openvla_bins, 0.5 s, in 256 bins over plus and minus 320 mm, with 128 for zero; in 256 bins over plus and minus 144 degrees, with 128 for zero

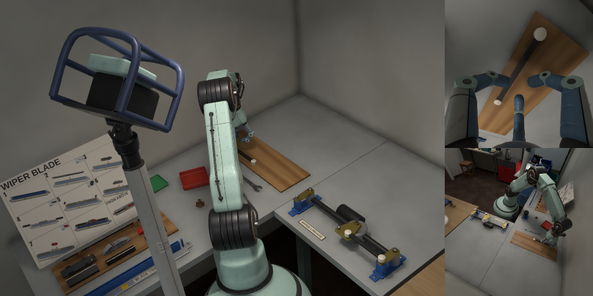R 57 -27 2001, 13 80 59, 81 -43 40, 33, tips 0 -25 133, 21 12 132, -21 13 132. Base. Camera 1227, -13 -79 -59

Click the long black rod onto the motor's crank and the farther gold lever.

129 135 132 128 128 128 59 128 128 128 128 128 128 128 128 128 128 128 128
